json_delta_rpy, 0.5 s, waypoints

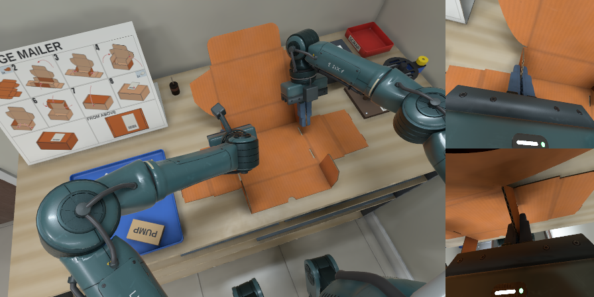R 533 -140 51, -51 0 -86, 1 -100 0, 3. L 558 86 66, 69 -1 -73, -1 -100 1, 2. Base. Camera 196 174 678, 46 -10 -88, -29 -96 -5

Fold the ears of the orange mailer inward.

{"right": {"position": {"x": 0.0, "y": -0.9, "z": -0.9}, "rotation": {"roll": -0.5, "pitch": 0.0, "yaw": 0.0}, "grip": 0.00}, "left": {"position": {"x": 0.9, "y": 0.9, "z": -0.5}, "rotation": {"roll": 0.5, "pitch": 0.0, "yaw": 0.4}, "grip": 0.33}, "base": {"forward": 0.0, "left": -0.1, "turn_left": 0.0}}
